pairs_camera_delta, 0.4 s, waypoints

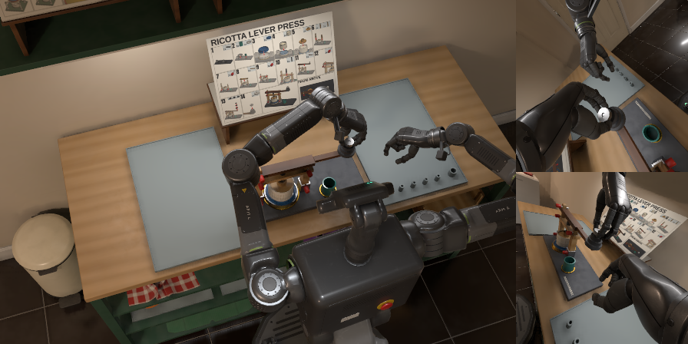R 426 -48 1816, -37 57 73, -82 -57 4, 15, tips 15 26 124, 15 69 125, 7 43 74, -10 41 66, -22 39 60. L 281 -95 1774, -6 52 85, -98 13 -15, 21, tips 16 -28 125, 24 -65 125, 6 -64 125, -9 -40 59, -21 -40 54. Base. Camera 1708, 1 -51 -86

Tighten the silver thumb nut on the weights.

R: position x=+1 y=+0 z=+0 grip=+1 thumb thumb_x=+0 thumb_y=+0 thumb_z=+0 index index_x=+0 index_y=+0 index_z=+0 middle middle_x=+0 middle_y=+0 middle_z=+0 ring ring_x=+0 ring_y=+0 ring_z=-1 little little_x=+0 little_y=+0 little_z=+0 | L: position x=+1 y=+0 z=+0 rotation rx=-1.7 ry=+17.5 rz=+28.1 grip=-15 thumb thumb_x=+0 thumb_y=-20 thumb_z=-7 index index_x=-2 index_y=+10 index_z=-3 middle middle_x=+0 middle_y=+10 middle_z=-4 ring ring_x=-1 ring_y=-1 ring_z=-2 little little_x=+0 little_y=-1 little_z=-2 | base forward=+0 left=+0 turn_left=+0.0
